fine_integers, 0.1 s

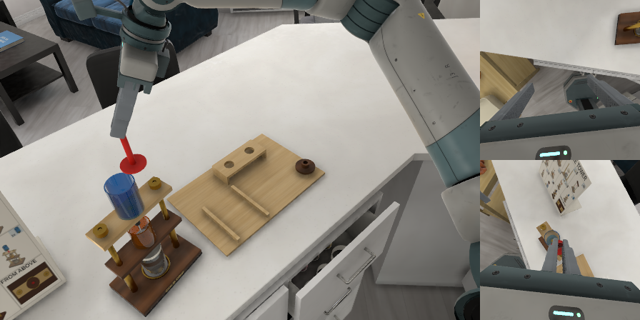R 696 -160 439, 33 32 -89, 69 -73 0, 11. L 590 260 276, 0 0 -100, 0 -100 0, 128. Base. Camera 230 130 829, 43 -58 -70, -84 -54 -7
69631,-16007,43876,-26851,-10680,-6571,1063,58969,25988,27594,-31408,-22,18,12800,0,0,0

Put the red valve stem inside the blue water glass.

70226,-12281,43465,-26498,-11220,-6592,806,58993,26006,27574,-31409,-22,27,12800,-10,-3,-2
